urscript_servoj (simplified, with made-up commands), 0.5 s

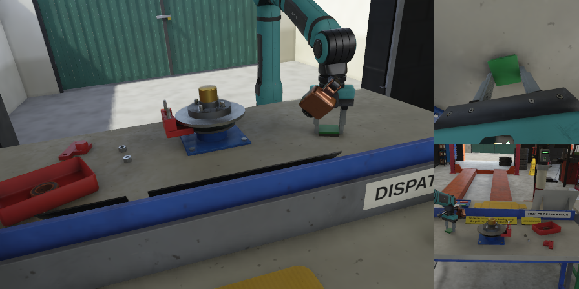R joints 18 -4 115 0 69 24, 567 -160 15, 0 0 -100, 67 74 0, 53. Camera 1168 -785 371, -82 38 -42, 45 89 -8
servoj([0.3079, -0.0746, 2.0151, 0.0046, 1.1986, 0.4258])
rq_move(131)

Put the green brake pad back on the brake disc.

servoj([0.3983, -0.1131, 1.9410, 0.0029, 1.3062, 0.0883])
rq_move(155)
